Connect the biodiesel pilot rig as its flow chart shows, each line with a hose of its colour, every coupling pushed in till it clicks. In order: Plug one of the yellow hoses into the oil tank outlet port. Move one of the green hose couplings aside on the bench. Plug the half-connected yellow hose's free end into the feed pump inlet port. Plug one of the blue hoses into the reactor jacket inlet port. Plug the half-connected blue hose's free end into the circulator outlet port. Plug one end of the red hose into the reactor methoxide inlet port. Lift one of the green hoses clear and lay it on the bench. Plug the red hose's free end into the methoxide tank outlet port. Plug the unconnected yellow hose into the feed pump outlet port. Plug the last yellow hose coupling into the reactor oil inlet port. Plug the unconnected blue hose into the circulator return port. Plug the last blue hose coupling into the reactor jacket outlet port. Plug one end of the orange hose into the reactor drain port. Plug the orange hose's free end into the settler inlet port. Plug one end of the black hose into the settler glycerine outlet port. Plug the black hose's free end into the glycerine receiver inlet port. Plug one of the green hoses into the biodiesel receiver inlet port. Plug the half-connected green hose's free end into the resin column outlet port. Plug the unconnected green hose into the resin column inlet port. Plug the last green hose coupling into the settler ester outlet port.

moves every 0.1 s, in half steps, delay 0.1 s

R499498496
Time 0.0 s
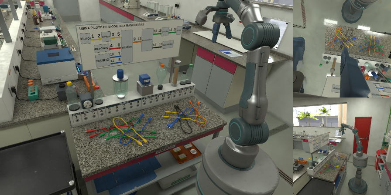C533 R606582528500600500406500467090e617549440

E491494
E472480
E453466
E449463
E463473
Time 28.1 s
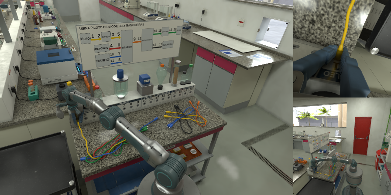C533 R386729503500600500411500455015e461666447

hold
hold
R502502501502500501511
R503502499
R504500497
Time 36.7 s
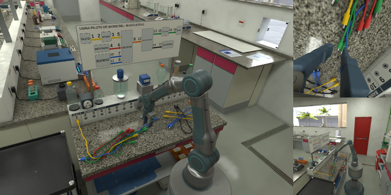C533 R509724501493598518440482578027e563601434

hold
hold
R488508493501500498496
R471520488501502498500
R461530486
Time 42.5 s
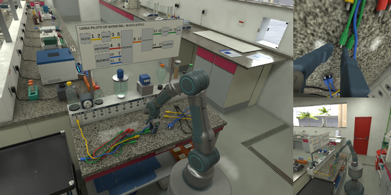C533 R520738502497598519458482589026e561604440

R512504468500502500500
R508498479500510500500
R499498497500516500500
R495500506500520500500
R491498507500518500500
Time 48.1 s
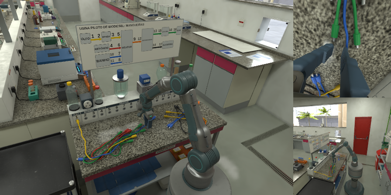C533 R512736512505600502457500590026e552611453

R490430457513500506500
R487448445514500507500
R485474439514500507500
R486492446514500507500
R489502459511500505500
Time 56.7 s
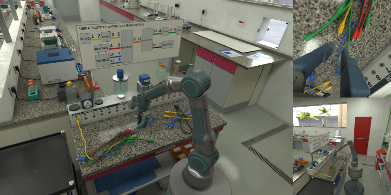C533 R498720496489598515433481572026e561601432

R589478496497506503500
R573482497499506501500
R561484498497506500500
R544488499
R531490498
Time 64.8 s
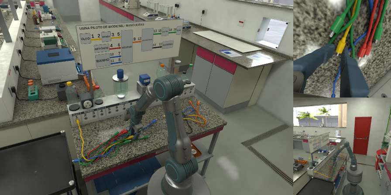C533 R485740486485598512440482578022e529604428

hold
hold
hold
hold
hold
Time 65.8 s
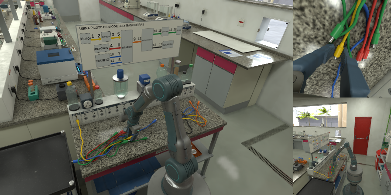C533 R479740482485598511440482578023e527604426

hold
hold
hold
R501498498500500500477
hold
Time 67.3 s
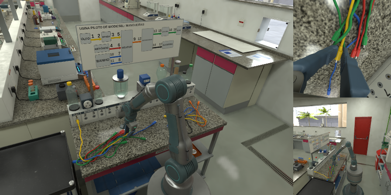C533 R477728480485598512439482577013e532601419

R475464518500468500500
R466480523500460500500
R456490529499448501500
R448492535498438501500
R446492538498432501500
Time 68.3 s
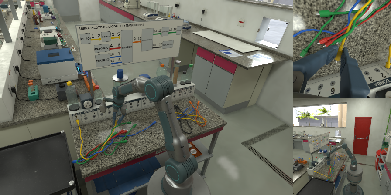C533 R453719495483599495401483497013e518610435

R413500499511466496500
R406504489516478494500
R391512479521482494500
R383520477522484493500
R388528486519486494500
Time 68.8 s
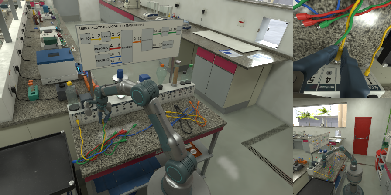C533 R429720495491600502406492466013e502620437

R402534501516488498500
R428534519513492501500
R450532532508496502500
R473524534504498502500
R487518527
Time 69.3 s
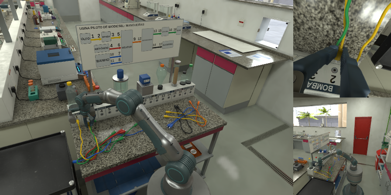C533 R406729497494599513410500457013e485635439

R496506513
hold
hold
hold
hold
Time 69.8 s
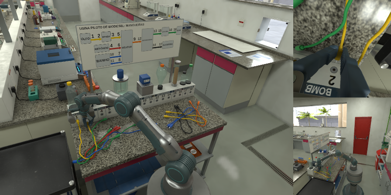C533 R404732500494599514410500457013e483639441

hold
hold
R503494499
hold
hold
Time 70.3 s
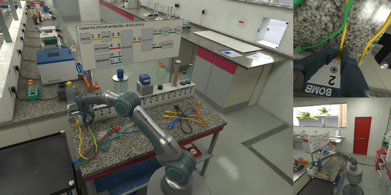C533 R404732500494599514410500457013e483639441

hold
R500492504502498501500
R497488510504498502500
R490488524
R486494536
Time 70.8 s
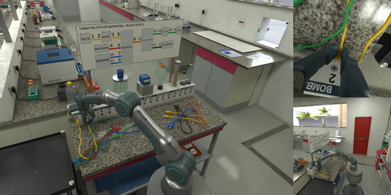C533 R403731501493599515410500456013e483639441

R487498534
R491496522502500501500
R496488509
R495482511
R495480511
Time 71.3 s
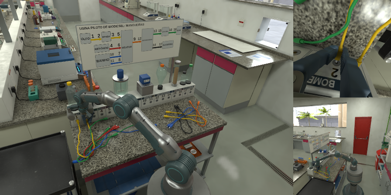C533 R401730507494599514410501456013e481645445

R496482512
R497486510
hold
R499500511
R499504511
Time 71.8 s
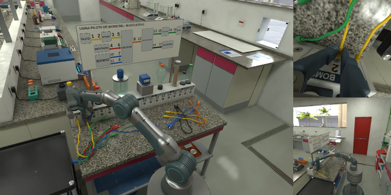C533 R401727507493599514410500456012e481645445

R497506514
R495504520
R491502527
R488502532
R487502536
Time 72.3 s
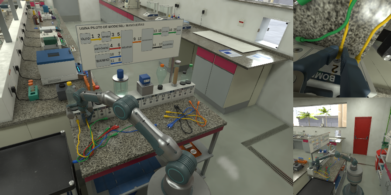C533 R401728507494599514410501456012e480647445

hold
R496508518
R505506498
hold
hold
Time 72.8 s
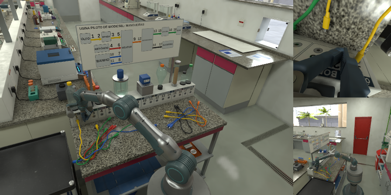C533 R399728511492598518410500456000e480647446

hold
R504496497502500501500
R503496499502500501500
hold
hold
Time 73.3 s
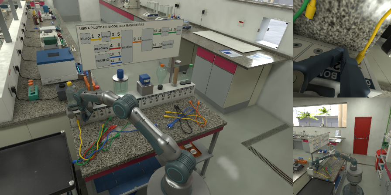C533 R399728511491598519410501456000e481645445

hold
R513486479500500500526
R521474462
R538454441500500500500
R556442432496500498500
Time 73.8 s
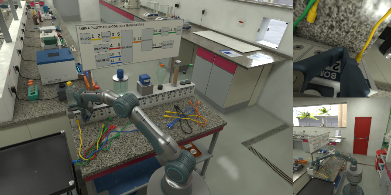C533 R401727507492598519410501456009e483641443

R572428431494500499500
R581424436494500499500
R580426444495502497500
R572434451494502495500
R558446460
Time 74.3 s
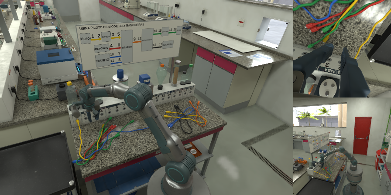C533 R416712492492598516410500456026e499619431

R548456466495500497500
R537466474
R526476484
R513488491
hold
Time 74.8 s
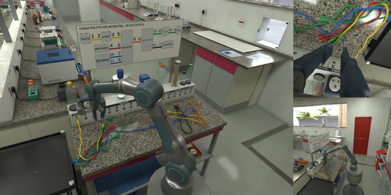C533 R429700483493599513410500456026e509611424

R504498497498500499500
hold
R504496500
hold
hold
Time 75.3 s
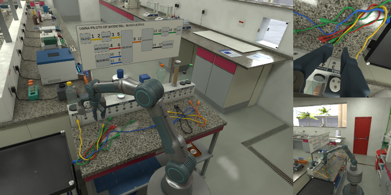C533 R429700483494599512410500456026e509611424

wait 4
R506506519502500501528
R512518539501500503500
R518534567502500505500
R520546586501498507500
R524552601502498510500
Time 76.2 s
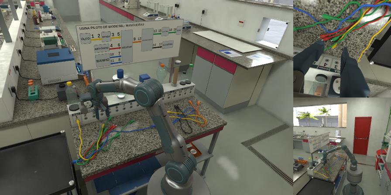C533 R431704491492599513410499456054e508612428

R525554606502500510500
R524552599504500511500
R521546589504500509500
R518536572504500506500
R515528559502500505500
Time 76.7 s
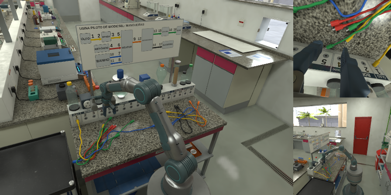C533 R436718516485598513411492456054e507620443

R513520542502500505500
R510514529
R505504513
hold
hold
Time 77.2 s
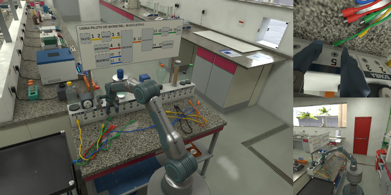C533 R438723527482597514411490456054e507625450

hold
R492510489499492493516
R480522481497486487500
R470536475498480483500
R468538475496478482500
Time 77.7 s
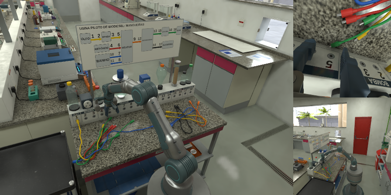C533 R436727525486598512414494450070e504627450

R475542480498482485500
R483540486500488490500
R494536491499494494500
R499530494
R501524498
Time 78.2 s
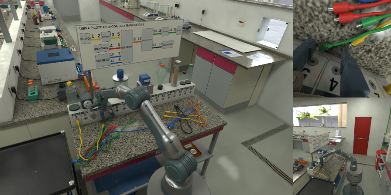C533 R430737521496599509420502440070e495636452

R503516500
R503508500
hold
hold
R504504498500500500460
R504504498502500501460
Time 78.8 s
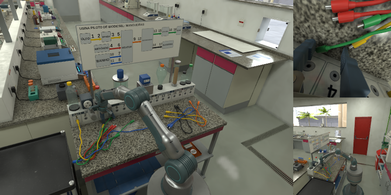C533 R430740521496599509420502440070e494638453

R504504498502500501460
R500504497500500500460
R495508496497498500472
hold
hold
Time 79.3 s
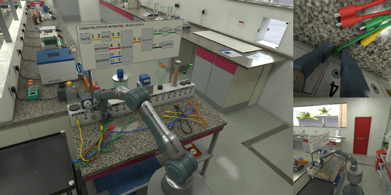C533 R431738521497599512419504441025e494637453

hold
R500518493485498514500
R502518491467498538500
R503518492463498542500
R502522494475498526500
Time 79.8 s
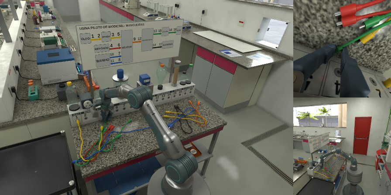C533 R431737522481598501421485441020e498636455

R500528493
hold
hold
hold
R500498500500500500500
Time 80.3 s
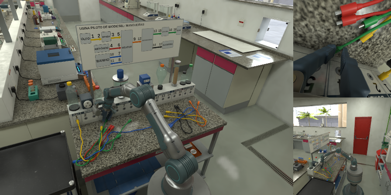C533 R430737522476597499423480440019e501635457

hold
hold
R505500496
hold
hold
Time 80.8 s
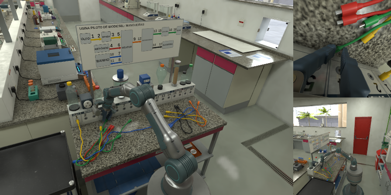C533 R430737522476597500422481440019e501634456

R503514492489500504481
R504528488482500507500
R504532488
R506534489489502501500
hold
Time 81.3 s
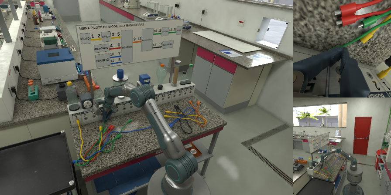C533 R430736522474596497423477440000e501636457

hold
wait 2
R504532488488500503540
R504530488486500502540
R506530489486502502540
R506530489489502501540
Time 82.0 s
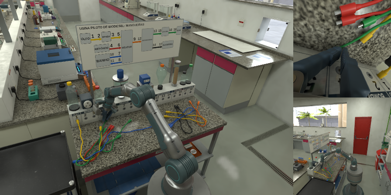C533 R430736521474597496423477440014e501636457

R505530491489500501540
R503534500492500501540
R501536506490500503520
hold
R502518504
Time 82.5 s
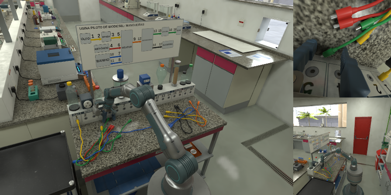C533 R430738520476597494421477443068e501636457

hold
hold
R503500502
R503482502
R509460502496496502500
R516440502502496497500
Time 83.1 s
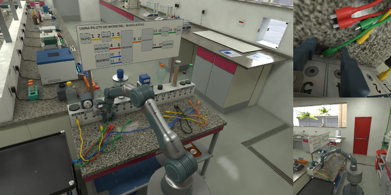C533 R430737520475597494422476443070e501636457

R522434501507496490500
R525448496509494484500
R522464497508496486500
R518474499507498488500
hold
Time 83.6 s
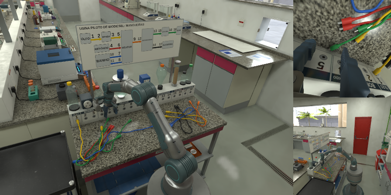C533 R435725520484599500422487439070e503629452

R504494498
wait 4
R502498497
R501498496
hold
hold
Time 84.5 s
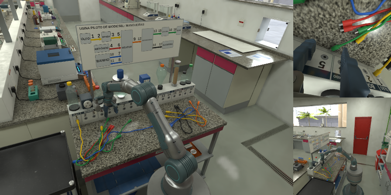C533 R436724520487599501422490439070e503629451

hold
R497508500500508503472
R492518501500518503500
R486530502500526503500
R483536503500530503500
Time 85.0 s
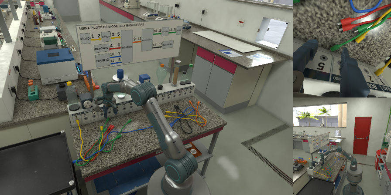C533 R435726520486599502418489443056e503629452

R487540501500524504500
R493538501500516504500
R497534501501508503500
R500530500
R501522498
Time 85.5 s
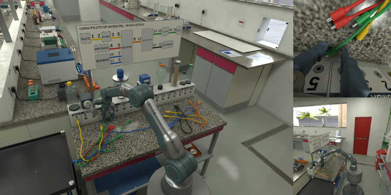C533 R431737521484599504410487459042e499634454

R503516499500500500500
hold
hold
hold
R503504497499500502478
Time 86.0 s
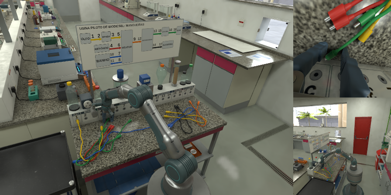C533 R431740521485599504409488459041e498635454

hold
hold
R499502497
hold
hold
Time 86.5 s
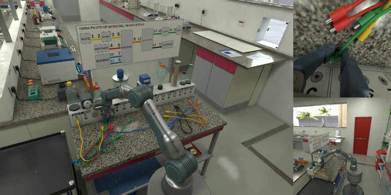C533 R432740520485599504409487460022e499635454

R497502503499498508500
R497502503494498519500
R497502503492498523500
hold
hold
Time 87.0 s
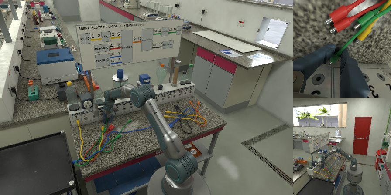C533 R432740520475597499411477461021e501634456

hold
R497502503501498503479
hold
hold
hold
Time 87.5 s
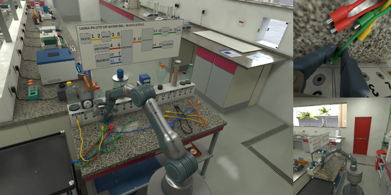C533 R432740520474597499411476461021e502634456

R495502502
hold
hold
hold
R495500502504498502523
R495498502
